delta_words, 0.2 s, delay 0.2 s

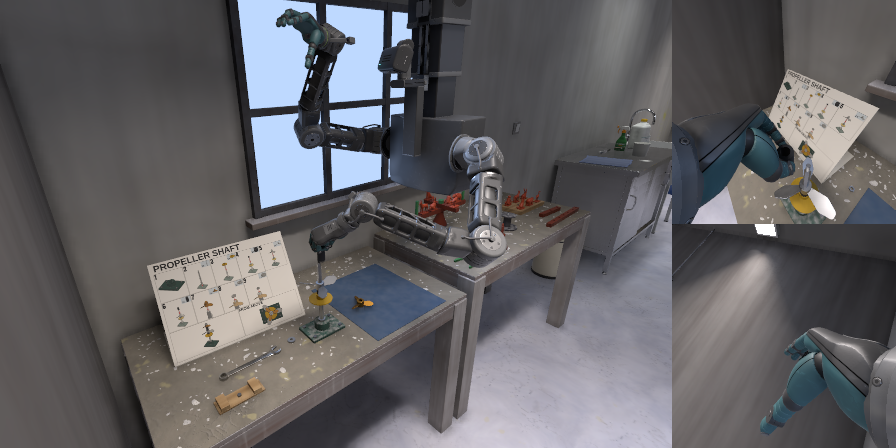R -95 -85 1048, -31 57 -76, -33 -81 -48, 96, tips 15 -12 123, 21 106 124, 4 106 125, -13 107 122. L -63 506 1049, -15 87 47, 95 1 30, 9, tips 15 -30 124, 16 -64 125, 7 -44 63, -10 -43 56. Base. Camera 851, -1 37 93, 100 3 0

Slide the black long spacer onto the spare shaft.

R right 0 L left 9 down 8 away 39 tipaway 0 close 9t501486496i501513496m500500500r500501500 B500500500
